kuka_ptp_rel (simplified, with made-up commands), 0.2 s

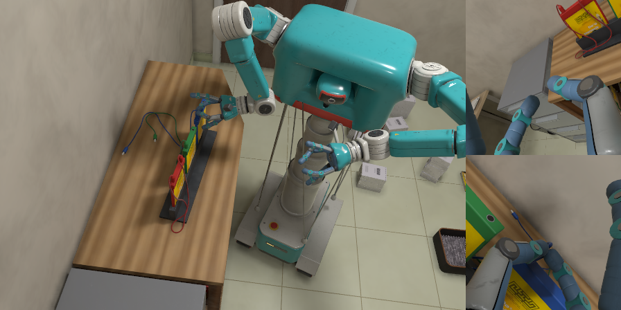R joints 125 33 -138 135 77 -101 -93, 384 -349 205, 45 -86 -24, -88 -47 1, 0, tips 0 -3 120, 76 0 122, 0 10 121, -75 0 122. L joints 101 60 -104 129 -15 -35 -149, 476 35 266, 62 -75 -21, -77 -64 0, 16, tips 0 15 123, 96 0 108, 0 -15 123, -96 0 108. Torso joints 468. Base. Camera 1236 119 1196, -58 -23 -78, -44 90 6

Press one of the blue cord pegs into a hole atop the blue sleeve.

R: PTP_REL {A1 0.56, A2 0.04, A3 0.08, A4 0.08, A5 0.25, A6 -0.30, A7 -0.21}
L: PTP_REL {A1 -0.01, A2 0.08, A3 0.00, A4 0.08, A5 -0.04, A6 -0.01, A7 0.00}
